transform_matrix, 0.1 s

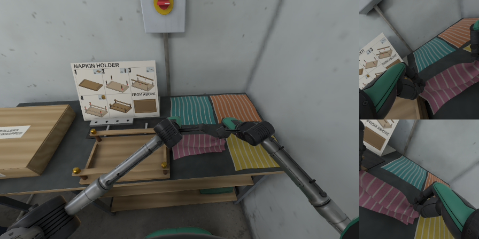R 471 -216 89, 13 13 -98, 99 -2 13, 0, tips 19 40 124, 27 49 125, 6 47 125, -10 43 56, -22 42 51. L 467 -28 111, 12 -11 -99, -99 0 -12, 0, tips 15 -40 123, 24 -46 124, 6 -51 125, -10 -43 56, -22 -42 50. Base. Head -4 44. Camera 100 -6 593, 69 -5 -73, -7 -100 0
right matrix: -0.001 0.991 0.133 0.471 0.992 -0.016 0.127 -0.216 0.128 0.132 -0.983 0.089; gripper: 0.000; thumb: 0.019 0.040 0.124; index: 0.027 0.049 0.125; middle: 0.006 0.047 0.125; ring: -0.010 0.043 0.056; little: -0.022 0.042 0.051
left matrix: -0.009 -0.992 0.122 0.467 -0.994 -0.004 -0.109 -0.028 0.109 -0.122 -0.987 0.111; gripper: 0.000; thumb: 0.015 -0.040 0.123; index: 0.024 -0.046 0.124; middle: 0.006 -0.051 0.125; ring: -0.010 -0.043 0.056; little: -0.022 -0.042 0.050
base: 0.000 0.000 0.000
head: -0.070 0.768

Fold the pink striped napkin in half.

right matrix: -0.001 0.993 0.119 0.484 0.992 -0.015 0.127 -0.216 0.128 0.118 -0.985 0.078; thumb: 0.018 0.067 0.112; index: 0.019 0.035 0.119; middle: 0.004 0.034 0.117; little: -0.021 0.041 0.052
left matrix: -0.008 -0.994 0.112 0.479 -0.994 -0.005 -0.108 -0.028 0.108 -0.113 -0.988 0.102; thumb: 0.017 -0.049 0.120; index: 0.022 -0.040 0.123; middle: 0.006 -0.047 0.123
